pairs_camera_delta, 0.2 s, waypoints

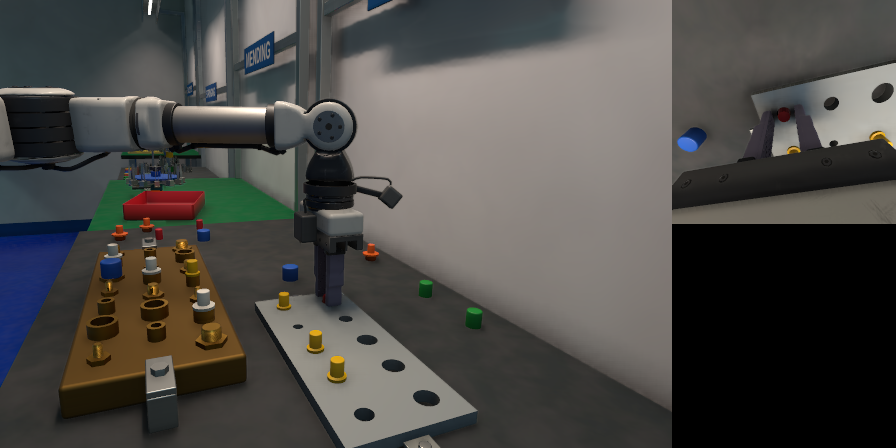R -11 94 606, -2 97 22, 40 21 -89, 27. Base. Camera 256, 3 -97 -23

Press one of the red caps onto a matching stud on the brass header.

position x=+0 y=+1 z=+0 grip=-27
